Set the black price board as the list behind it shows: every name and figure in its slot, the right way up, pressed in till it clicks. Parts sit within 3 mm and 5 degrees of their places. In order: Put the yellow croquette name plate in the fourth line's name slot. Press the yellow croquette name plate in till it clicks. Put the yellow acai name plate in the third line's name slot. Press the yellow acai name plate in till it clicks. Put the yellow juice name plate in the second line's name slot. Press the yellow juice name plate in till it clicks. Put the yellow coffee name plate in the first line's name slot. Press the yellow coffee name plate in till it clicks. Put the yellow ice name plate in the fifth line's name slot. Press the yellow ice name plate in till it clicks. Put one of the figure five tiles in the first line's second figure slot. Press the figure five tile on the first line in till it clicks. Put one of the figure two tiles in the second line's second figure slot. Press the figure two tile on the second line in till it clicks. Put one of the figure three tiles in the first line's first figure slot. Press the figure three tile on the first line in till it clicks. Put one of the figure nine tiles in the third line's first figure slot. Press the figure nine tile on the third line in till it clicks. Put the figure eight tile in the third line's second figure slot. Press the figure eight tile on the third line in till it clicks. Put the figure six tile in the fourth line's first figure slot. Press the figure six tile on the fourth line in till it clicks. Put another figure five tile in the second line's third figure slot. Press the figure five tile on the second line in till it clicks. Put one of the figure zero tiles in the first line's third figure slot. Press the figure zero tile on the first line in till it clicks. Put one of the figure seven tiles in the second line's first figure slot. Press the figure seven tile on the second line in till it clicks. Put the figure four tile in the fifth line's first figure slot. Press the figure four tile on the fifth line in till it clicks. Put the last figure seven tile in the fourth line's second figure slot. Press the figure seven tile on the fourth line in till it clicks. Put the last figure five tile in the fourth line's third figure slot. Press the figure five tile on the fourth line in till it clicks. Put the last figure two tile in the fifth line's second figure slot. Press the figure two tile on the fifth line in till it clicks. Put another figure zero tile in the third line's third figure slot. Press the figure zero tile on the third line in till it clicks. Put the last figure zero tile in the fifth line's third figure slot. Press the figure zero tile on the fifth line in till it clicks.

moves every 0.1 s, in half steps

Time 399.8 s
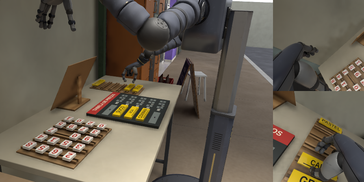C519 R495608616493598479404499528041t515519624i523575625m507575625r490540566l478539559e587537658 L436517453500600500590500456096t515512623i521394624m504394625r487393622l472396602e515517418

R508534550e509490507
R504532522
R500516506
hold
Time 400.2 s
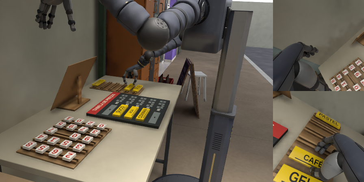C519 R495614620494598479404500528041t515519624i523575625m507575625r490540566l478539559e588536659 L436517453500600500590500456096t515512623i521394624m504394625r487393622l472396602e515517418

hold
hold
R500514500
R498528500
R498530500
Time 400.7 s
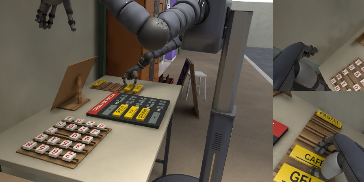C519 R495617620494598479404500528041t515519624i523575625m507575625r490540566l478539559e588538658 L436517453500600500590500456096t515512623i521394624m504394625r487393622l472396602e515517418

R500520500
R502510500
R500504500
hold
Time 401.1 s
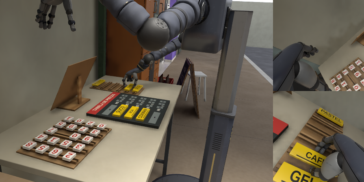C519 R495620620494598479404500528041t515519624i523575625m507575625r490540566l478539559e587539657 L436517453500600500590500456096t515512623i521394624m504394625r487393622l472396602e515517418

R500500500
Rt500503500i500497500m499497500
R500502500t500504500i500496500m499496500
R500504500
Rt500504500i500496500m500496500
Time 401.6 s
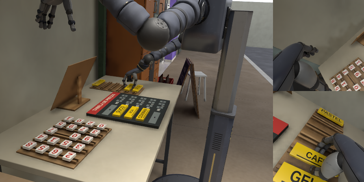C519 R495620620494598479404500528036t516521624i523572625m506572625r490540566l478539559e587539657 L436517453500600500590500456096t515512623i521394624m504394625r487393622l472396602e515517418

R500496502t499500500i500501500m500501500
R500472500t500505500i500499500m500499500r500500499l501500499
R499446492t500509498i500497499m500497499r500500497l501500497
R493440460t501511498i500495499m500495499e487484507
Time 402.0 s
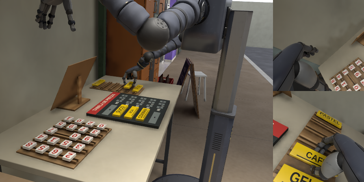C519 R495614619494598479404500528035t515522624i524572625m506572625r490540565l479540558e588537658 L436517453500600500590500456096t515512623i521394624m504394625r487393622l472396602e515517418

R485450429t501511498i499493499m500493498r500500497e469500492
R479470403t501510498r500500497l501500498e454522473
R474490392l501501498e447536458
R473500390r500500497l500500498e444542448
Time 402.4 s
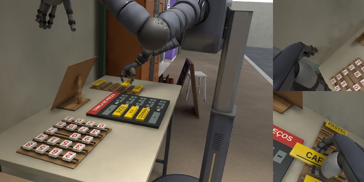C519 R491607600494598479404500528033t515523624i523571625m506571625r490540561l479540555e579541653 L436517453500600500590500456096t515512623i521394624m504394625r487393622l472396602e515517418

R475500390l500500498e443540442
R477502389m500495499r500501497l500500498e443538436
R477502389e442534430
R475502390i500495499r500501498l500501498e444532426
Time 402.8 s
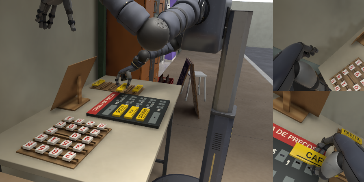C519 R485608576494598479404500528034t515522624i523571625m506571625r490541558l479540553e566549639 L436517453500600500590500456096t515512623i521394624m504394625r487393622l472396602e515517418

R475502390e446528420
R475500390e449522416
R475500390r500501499l500501499e453516411
R478500391e457512407
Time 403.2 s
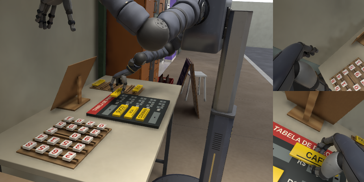C519 R480608552494598479404500528034t515523624i524571625m506571625r490541557l478541551e555554620 L436517453500600500590500456096t515512623i521394624m504394625r487393622l472396602e515517418

R477502389e460508403
R476506392r499502499e464502400
R478510397e472498402
R484524425
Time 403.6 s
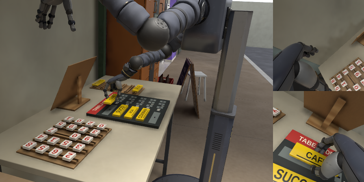C519 R474609528494598479404500528034t515523624i524571625m506571625r490543556l478542551e547555599 L436517453500600500590500456096t515512623i521394624m504394625r487393622l472396602e515517418

R491534457
R497524484
R502508498
hold
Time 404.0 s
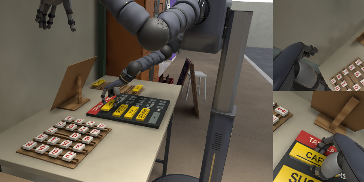C519 R473614522494598479404500528034t515523624i524571625m506571625r490543556l478542551e546555591 L436517453500600500590500456096t515512623i521394624m504394625r487393622l472396602e515517418

hold
R498504500
R498512500
R500514502
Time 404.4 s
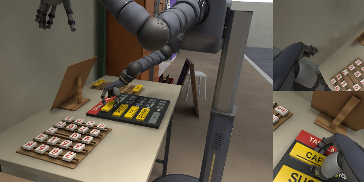C519 R473616522494598479404500528034t515523624i524571625m506571625r490543556l478542551e547555591 L436517453500600500590500456096t515512623i521394624m504394625r487393622l472396602e515517418

R500514502t502511498
R500512500e496496500
R502510500e492492503
hold
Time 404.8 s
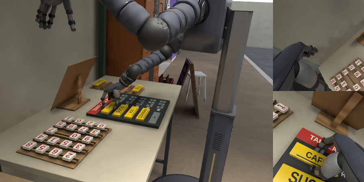C519 R473618522494598479404500528034t516522624i524571625m506571625r490543556l478542551e546555591 L436517453500600500590500456096t515512623i521394624m504394625r487393622l472396602e515517418

hold
R500500500
hold
Rt501508499i499496500m500496499
Rt500503500i500499500m500499500
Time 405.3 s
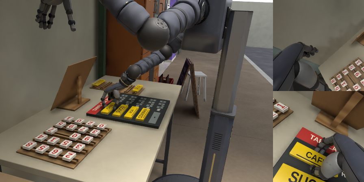C519 R473619522494598479404500528034t516522624i524571626m506571625r490543556l478542551e546555591 L436517453500600500590500456096t515512623i521394624m504394625r487393622l472396602e515517418

Rt500499500i500501500m500501500
Rt500498500i500502500m500502500
Rt500497500i500503500m500503500
Rt500498500
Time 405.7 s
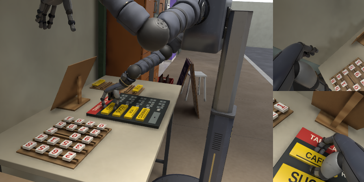C519 R473619522494598479404500528039t516519625i524574626m506574625r490543556l478542551e546555590 L436517453500600500590500456096t515512623i521394624m504394625r487393622l472396602e515517418

Rm500502500r500499501l500500501
Rr500498504l500498504
Rt499500500r500499503l500499503
Rr500499506l501498505e487486507
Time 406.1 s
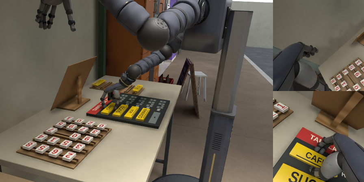C519 R473619522494598479404500528041t516519625i524575626m507575625r490542559l478540554e546555590 L436517453500600500590500456096t515512623i521394624m504394625r487393622l472396602e515517418

Rl500500503e473472510
Rr500500504l500500503e469466510
Rr500500502l501500502e468464506
Rr500500502
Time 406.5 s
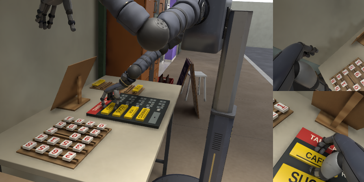C519 R473619522494598479404500528041t515519625i524575626m507575625r490541564l478540558e540548592 L436517453500600500590500456096t515512623i521394624m504394625r487393622l472396602e515517418

hold
R502488502l500500501
R500472502r500499501
R484472505502498506500l500499501
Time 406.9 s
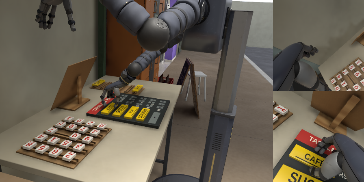C519 R473615522493598479404499528041t515519625i524575626m507575625r490541565l478540559e539547594 L436517453500600500590500456096t515512623i521394624m504394625r487393622l472396602e515517418

R463484511505498518500
R463502511505500518500
R482518505
R496528500
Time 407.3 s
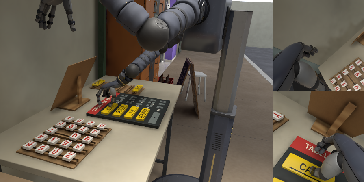C519 R466616524485597482404490527041t514519624i524575626m507575625r490540566l478539559e538546592 L436517453500600500590500456096t515512623i521394624m504394625r487393622l472396602e515517418

R502530500
R502534504
Rt502498501
Rt501496501
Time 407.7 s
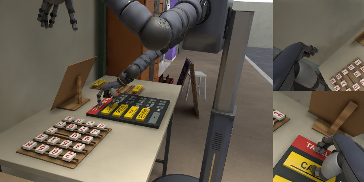C519 R467616524485597481404491527038t514522623i524575626m507575625r490540566l478539559e539547591 L437517453500600500590500456096t515512623i521394624m504394625r487393622l472396602e515517418

Rt501495502
Rt502495502
R498514504t502495502
R498490504t502494502e515518509
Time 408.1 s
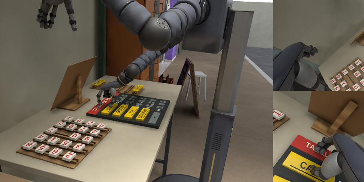C519 R467616524486597482404491527040t516520624i524575626m507575625r490540566l478539559e539547592 L436517453500600500590500456096t515512623i521394624m504394625r487393622l472396602e515517418

R503466518t501493502e528530530
R519448543498500502500t500498500e537530557
R534456572t499502499e536520581
R543476591500500500500t499503499e535510594
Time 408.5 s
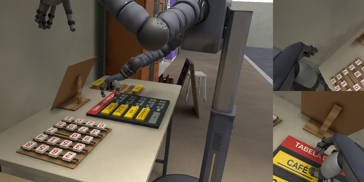C519 R472607535485597481404491527043t516517625i524575626m507575625r490540566l478539559e545552603 L436517453500600500590500456096t515512623i521394624m504394625r487393622l472396602e515517418

R544492597500500498500e538502597
R541498595498500496500e541496595
R541502595e545492591
R543502595500500496500e549488587
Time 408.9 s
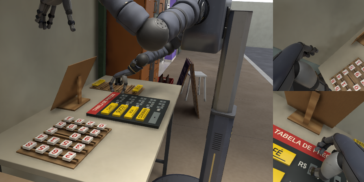C519 R481607556487597480404493527042t515518625i524575626m507575625r490540566l478539559e555552624 L435517453500600500590500456096t515512623i521394624m504394625r487393622l472396602e515517418

R545500595500500496500e552484582
R543500595e554478578
R543500595500500496500
R543502595
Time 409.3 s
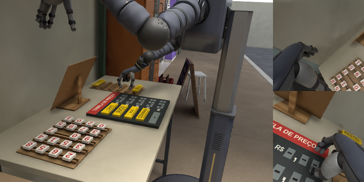C519 R491607577489597480404495527042t515518625i524575626m507575625r490540566l478539559e567548641 L436517453500600500590500456096t515512623i521394624m504394625r487393622l472396602e515517418

R541502593500500496500e563466565
R543502593498500496500e563460561
R543500595e565458557
R543502595500500496500
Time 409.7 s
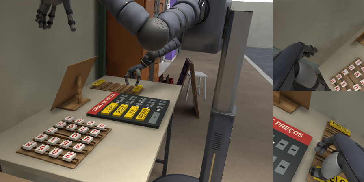C519 R501607598491597479404497528042t515518625i524575626m507575625r490540566l478539559e582540655 L436517453500600500590500456096t515512623i521394624m504394625r487393622l472396602e515517418

R541504593500500496500
R541510591
R534524572498500498500
R519536543
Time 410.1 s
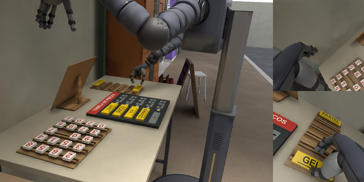C519 R508611615493597479404499528042t515518625i524575626m507575625r490540566l478539559e595532662 L436517453500600500590500456096t515512623i521394624m504394625r487393622l472396602e515517418

R509532517500500498500
R502514506e496500498
Re494496500
hold
